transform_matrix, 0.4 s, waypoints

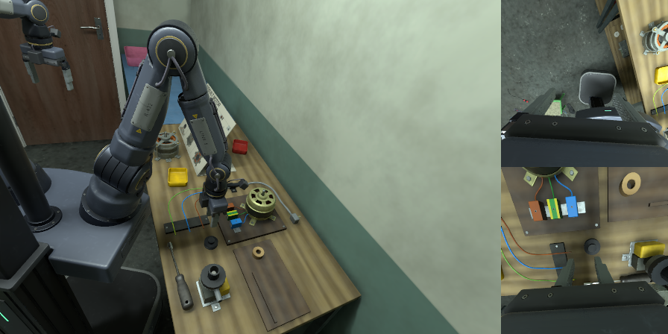R 112 -443 112, 0 0 -100, -88 -48 0, 38. L 381 202 340, 0 0 -100, 0 -100 0, 110. Base. Camera -442 -504 780, 79 -4 -61, 9 -98 18
right matrix: 0.480 -0.878 -0.005 0.112 -0.878 -0.480 0.003 -0.443 -0.005 0.003 -1.000 0.112; gripper: 0.038
left matrix: 1.000 0.000 -0.002 0.381 0.000 -1.000 0.000 0.202 -0.002 0.000 -1.000 0.340; gripper: 0.110
base: 0.000 0.000 0.000

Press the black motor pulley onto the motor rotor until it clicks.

right matrix: 0.497 -0.868 0.003 0.092 -0.868 -0.497 0.001 -0.455 0.001 -0.003 -1.000 0.063
left matrix: 1.000 0.000 -0.003 0.381 0.000 -1.000 0.001 0.202 -0.003 -0.001 -1.000 0.340
